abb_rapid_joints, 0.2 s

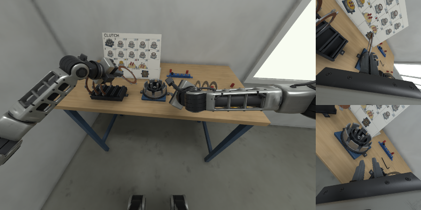R joints 80 38 -101 117 13 -67 35, 528 -79 971, 84 18 -51, 53 -48 70, 22. L joints 44 44 -36 103 49 -56 66, 597 193 1028, 76 -36 -55, 12 -74 66, 2. Torso joints 436. Base. Head 0 47. Camera 120 0 1309, 68 0 -73, 0 -100 0
T_ROB_R: MoveAbsJ [79.7,38.1,-101.2,117.0,13.3,-66.5,34.9], vmax, fine, tool0;
T_ROB_R: g_MoveTo 22.5;
T_ROB_L: MoveAbsJ [44.2,44.2,-36.3,103.2,49.0,-56.4,65.6], vmax, fine, tool0;
T_ROB_L: g_MoveTo 2.2;
Set_torso [436.5];
Set_base [0.0,0.0,0.0];
Set_head [0.1,47.0];

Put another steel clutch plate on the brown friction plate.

T_ROB_R: MoveAbsJ [79.7,42.5,-95.5,117.9,24.4,-67.3,39.9], vmax, fine, tool0;
T_ROB_L: MoveAbsJ [39.0,36.5,-33.7,104.0,41.5,-52.4,78.7], vmax, fine, tool0;
T_ROB_L: g_MoveTo 0.2;
